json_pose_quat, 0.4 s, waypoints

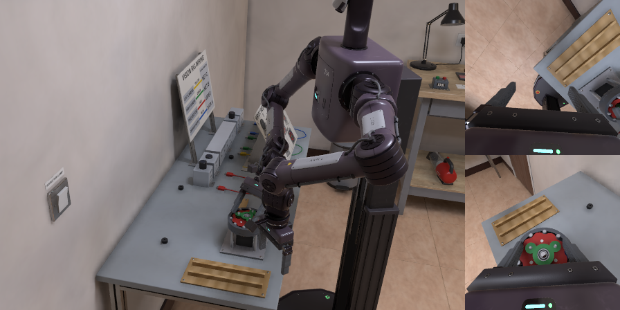R 369 52 129, 52 44 -73, 65 -76 0, 82. L 328 322 171, -1 -1 -100, 36 -93 0, 109. Base. Camera 608 1370 1069, -13 -87 -47, -99 13 3
{"right": {"position": [0.369, 0.052, 0.129], "rotation": [0.125, -0.873, -0.321, -0.345], "gripper": 0.082}, "left": {"position": [0.328, 0.322, 0.171], "rotation": [0.003, 0.983, 0.182, -0.004], "gripper": 0.109}, "base": [0.000, 0.000, 0.000]}

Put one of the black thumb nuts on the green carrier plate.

{"right": {"position": [0.372, 0.049, 0.142], "rotation": [0.124, -0.873, -0.326, -0.341], "gripper": 0.042}, "left": {"position": [0.328, 0.322, 0.170]}}
